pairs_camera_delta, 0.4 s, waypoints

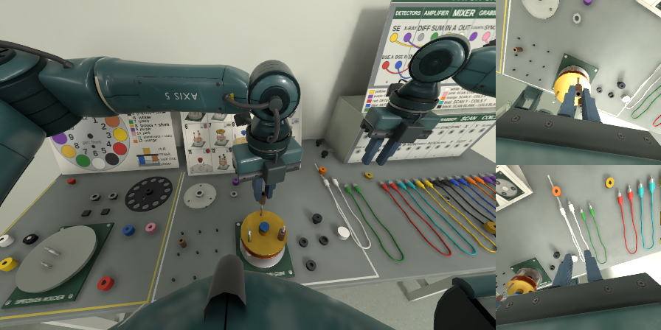R 301 -14 416, 0 74 68, 100 4 -4, 23. L 32 59 365, 0 74 68, 96 -19 21, 13. Base. Camera 463, 0 -74 -68

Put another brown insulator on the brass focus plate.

L: position x=+0 y=+5 z=+5 grip=-13
